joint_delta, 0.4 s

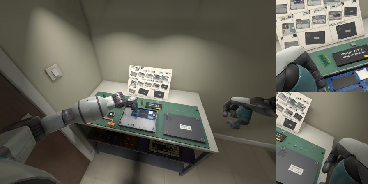R joints 27 72 -9 138 63 -86 55, 481 -324 318, -10 11 -99, 99 -7 -11, 12, tips 24 35 133, 26 81 135, 8 54 93. L joints 48 49 -58 108 34 -55 68, 659 155 53, -1 -33 -94, -100 -8 4, 2, tips 21 -41 154, 24 -73 155, 9 -54 84. Torso joints 554. Base. Head 13 41. Camera 130 19 722, 74 17 -65, 22 -98 0

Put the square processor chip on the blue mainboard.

R500500500500500500500499t501501500i500500499m500500500 L495498498495497509495498t501495499i500505499m500500500 B500500500 E500500
